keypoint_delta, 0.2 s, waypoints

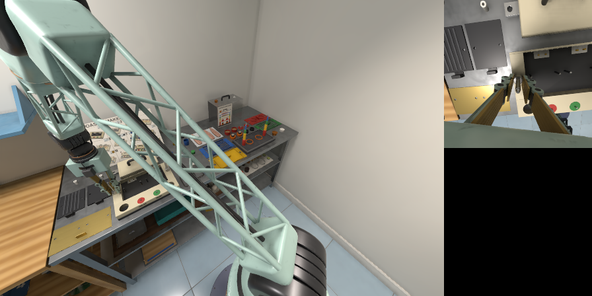R -570 663 451, 0 100 -1, 94 0 33, 25. Base. Camera 743, 0 64 76, 100 0 0

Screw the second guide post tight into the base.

R500499500501501518495501486 B500501500
